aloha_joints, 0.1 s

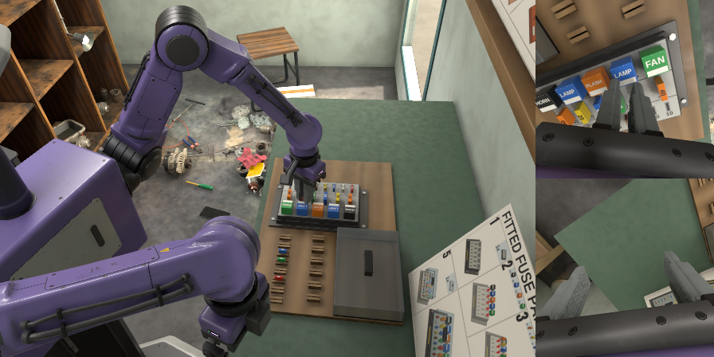R joints 140 6 55 78 115 98 -158, 489 2 293, 0 0 -100, 0 100 0, 94. L joints 158 15 -35 118 13 -41 48, 366 478 96, 0 0 -100, -98 22 0, 15. Torso joints 748. Base. Camera 701 -223 905, -39 61 -69, 88 47 -7
[2.752, 0.263, -0.617, 2.054, 0.223, -0.720, 0.839, 0.16, 2.448, 0.097, 0.957, 1.366, 2.011, 1.712, -2.759, 1.00, 0.748, 0.000, 0.000, 0.000]

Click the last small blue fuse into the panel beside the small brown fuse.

[2.784, 0.241, -0.547, 2.119, 0.165, -0.697, 0.746, 0.16, 2.448, 0.097, 0.957, 1.366, 2.012, 1.711, -2.759, 1.00, 0.748, 0.000, 0.000, 0.000]
